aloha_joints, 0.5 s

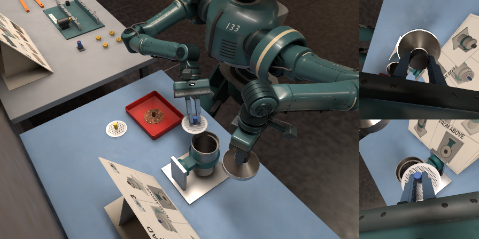R joints 74 3 -76 112 -132 69 41, 358 200 220, 31 70 -64, 91 -41 0, 13. L joints -3 110 17 110 -67 96 137, 353 413 285, 0 1 -100, 92 38 0, 35. Torso joints 371. Base. Camera 723 687 928, -35 -55 -76, -85 53 0
[-0.057, 1.915, 0.303, 1.915, -1.168, 1.676, 2.392, 0.32, 1.290, 0.052, -1.323, 1.956, -2.304, 1.202, 0.708, 0.12, 0.371, 0.000, 0.000, 0.000]

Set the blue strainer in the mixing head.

[-0.058, 1.917, 0.304, 1.915, -1.166, 1.676, 2.393, 0.00, 1.253, -0.109, -1.396, 1.776, -2.398, 1.146, 0.722, 0.00, 0.371, 0.000, 0.000, 0.000]
